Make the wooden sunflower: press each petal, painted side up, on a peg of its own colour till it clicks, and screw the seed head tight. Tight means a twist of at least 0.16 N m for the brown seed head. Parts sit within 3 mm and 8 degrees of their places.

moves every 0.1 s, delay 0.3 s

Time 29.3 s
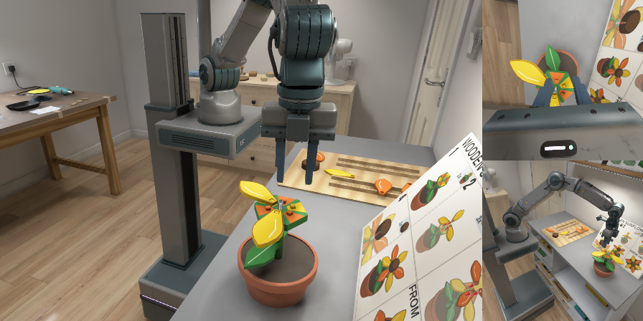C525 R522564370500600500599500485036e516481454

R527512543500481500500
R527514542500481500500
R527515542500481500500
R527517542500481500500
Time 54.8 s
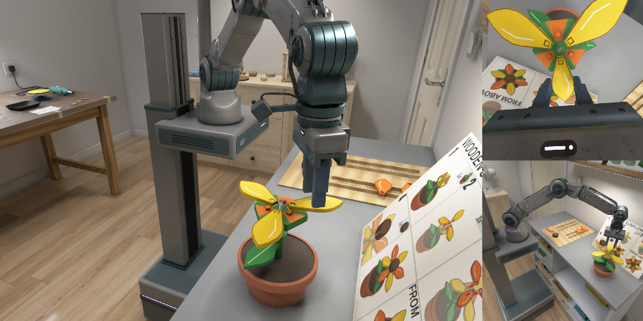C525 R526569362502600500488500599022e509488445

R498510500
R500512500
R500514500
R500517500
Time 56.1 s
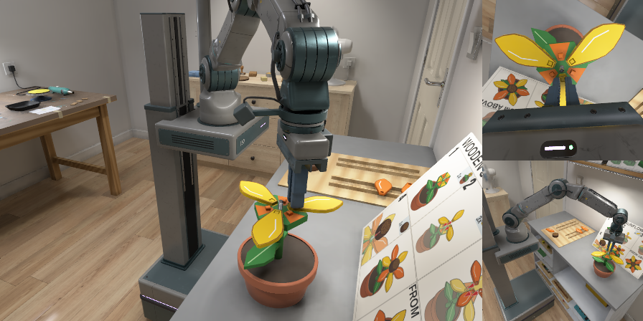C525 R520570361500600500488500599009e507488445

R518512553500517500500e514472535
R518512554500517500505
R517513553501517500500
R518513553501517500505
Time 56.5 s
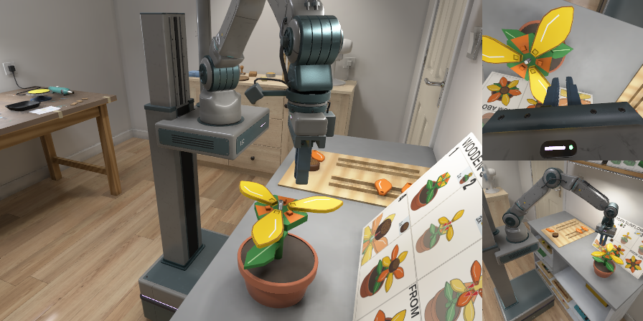C525 R526568377500600500508500600012e510477456

R517513553501517500500
R517513554501517500504
R517513554501517500500
R518513553500517500505
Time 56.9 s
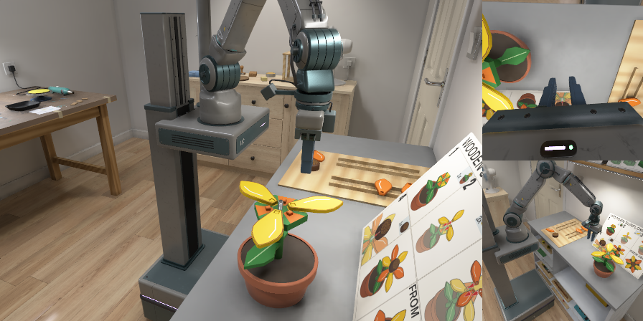C525 R533573399500600500532500595022e514467470

R518513553500517500500
R518513553501517501505
R517513553501517501500
R517513553501517500505
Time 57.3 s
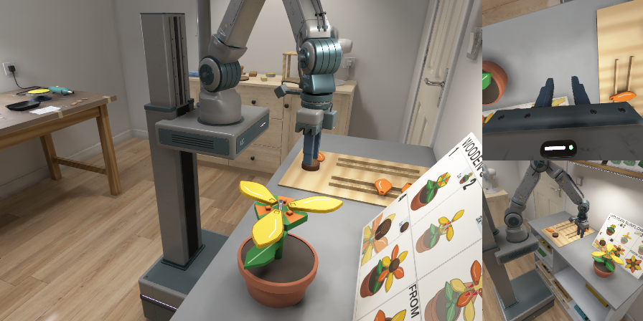C525 R540579421500600499554500584031e517462482

R517513554500517500500
R517513554500517500505e511497527
R517513553500517500500e512499527
R517514553501517500504
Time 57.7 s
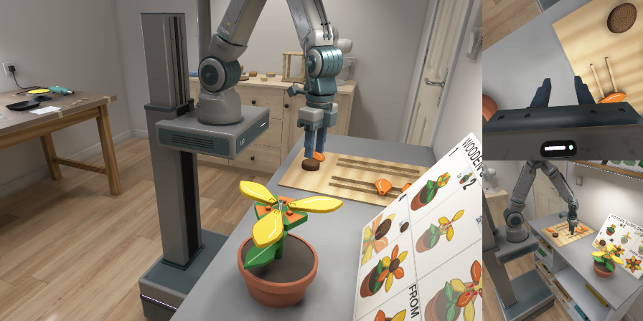C525 R547584443500600500573500568041e519459493

R517514553501517500500
R517513554501517500505
R518513554500517500500
R517513554500518500505
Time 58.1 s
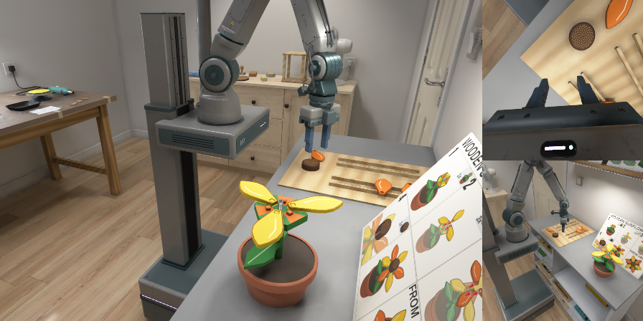C525 R554590465500600500587500549050e524458504

R517514553501518500500
R516515551501517500500
R513517540501515500500
R509518527500512500500
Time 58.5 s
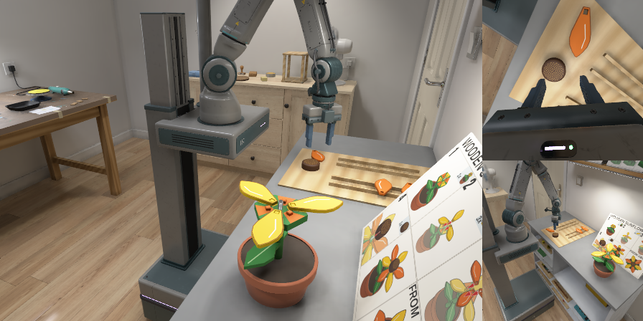C525 R561595488500600499597500525060e529459515

R504512512500507500500
R501504505500502499503
hold
R500500499501500500500
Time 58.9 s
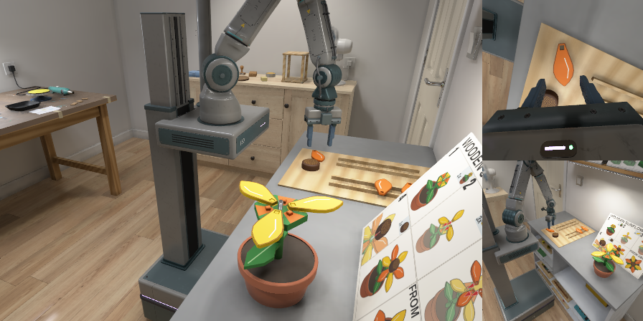C525 R566602502499600500600501506060e535464525

hold
R500500499500500500500
hold
hold
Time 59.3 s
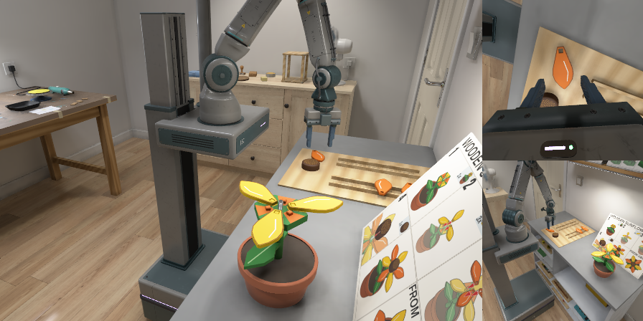C525 R566603503500600500600500505063e536464525

hold
R501512500500500500497
R501524500
R500527500
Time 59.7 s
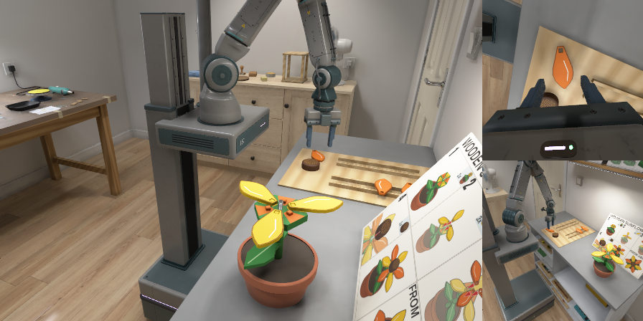C525 R566603503500600500600500505063e536464525

R500521500
R499512500
R500505500500500500472
hold
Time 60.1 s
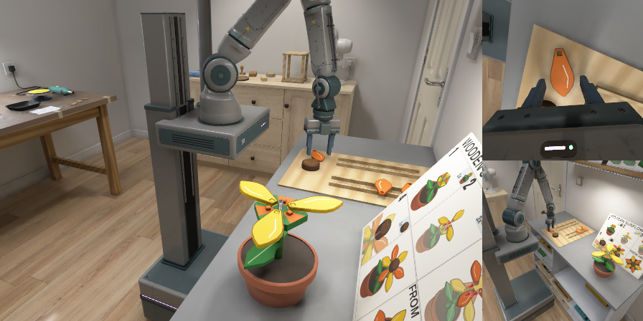C525 R566611503500600500600500505060e542469521

R500499500
hold
hold
hold
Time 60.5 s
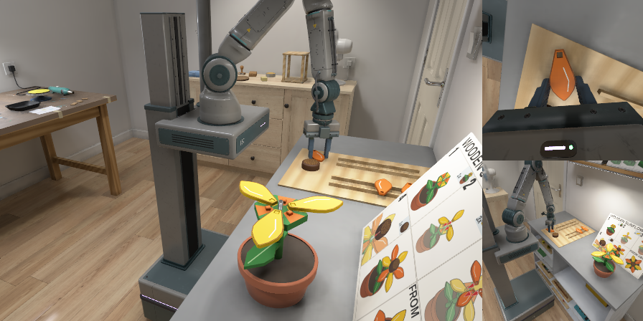C525 R566613503500600500600500505045e545471520

R497484496500503500500
R493470489500505500500
R483468477500509500500
R475477464500512501500
R470482456500513501500
R469483455500513500500
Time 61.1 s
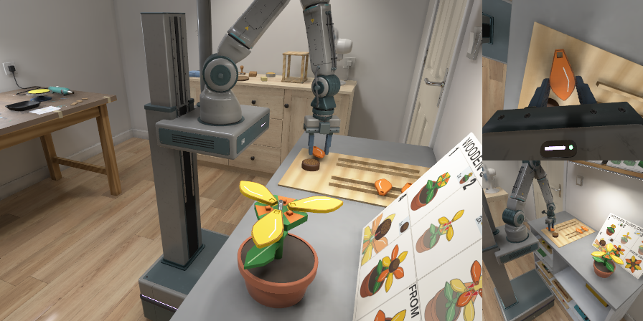C525 R565607501500600500600500502045e539467521

R469483456499514500500
R469484456499514501500e486493488
R469484456500514501500
R469483456500513501500
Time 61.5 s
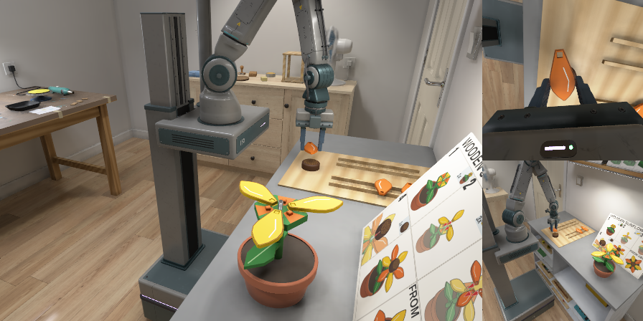C525 R554598485500600500599500484045e530460514

R469483455500513501500
R470483456499514501500
R470483456499514501500
R469483456499513501500
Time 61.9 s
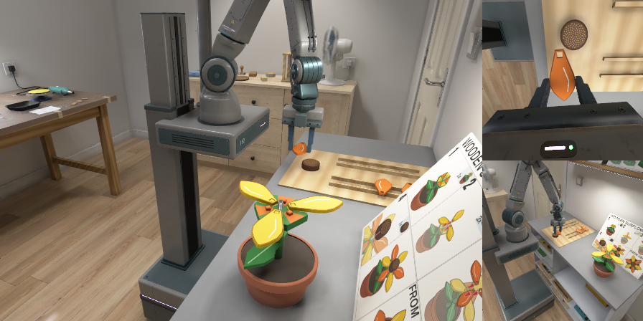C525 R541591467499600500594501465045e523457508

R469483455499513501500
R470484456499514501500
R470484456500514500500
R469483456500513500500
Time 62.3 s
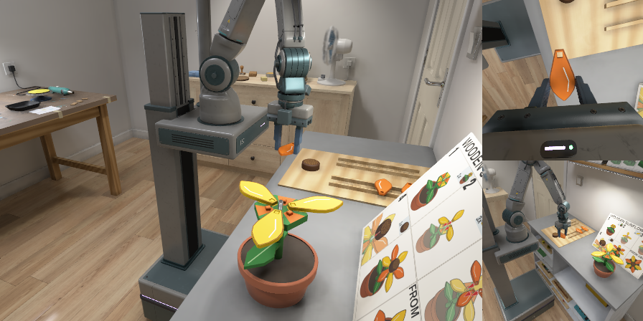C525 R528584449498600500585501447045e520456502

R469483455499513501500
R470483456499514501500
R472484455499514500500
R473486453500514500500e507516470
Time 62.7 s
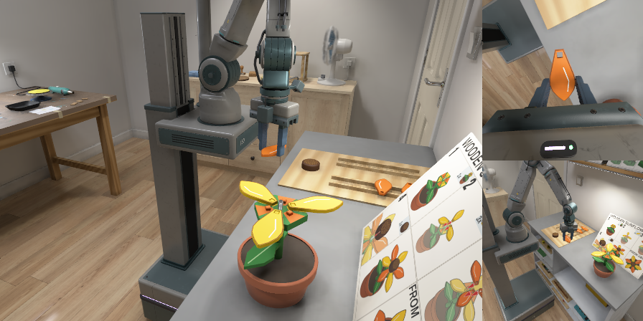C525 R515577430498600500573501432045e519458494

R477488451500514500500
R481490449499514501500
R485492447499514501500
R490494446499514500500
